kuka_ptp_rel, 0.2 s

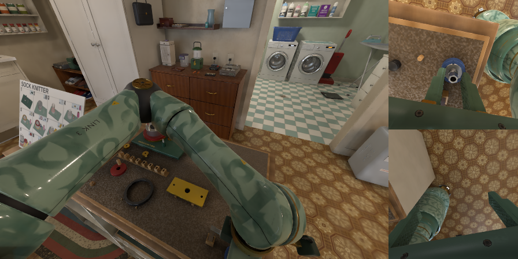R joints 145 76 -108 119 158 -132 93, 402 -363 233, -1 0 -100, 0 -100 0, 110. L joints 109 7 -103 123 116 -92 50, 319 -14 52, 0 0 -100, -100 5 0, 26. Torso joints 222. Base. Camera 197 35 469, 73 33 -60, 41 -91 0

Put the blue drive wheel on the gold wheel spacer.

L: PTP_REL {A1 -0.01, A2 -0.05, A3 0.02, A4 -0.07, A5 0.05, A6 -0.01, A7 -0.08}
L: GRIP(0.0)
